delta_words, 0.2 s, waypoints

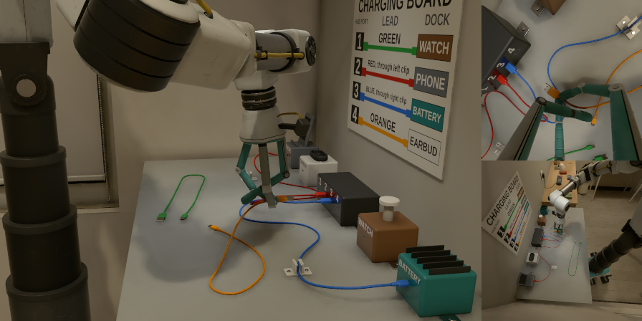R 61 333 842, 14 99 6, -92 15 -37, 31, tips 0 53 154, 6 -2 168, -5 -3 168. Base. Camera 362, 0 27 96, 100 0 0

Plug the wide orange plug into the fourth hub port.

R right 58 down 21 away 10 cw 7 open 5t500500500i484498491m514500492 B500499500
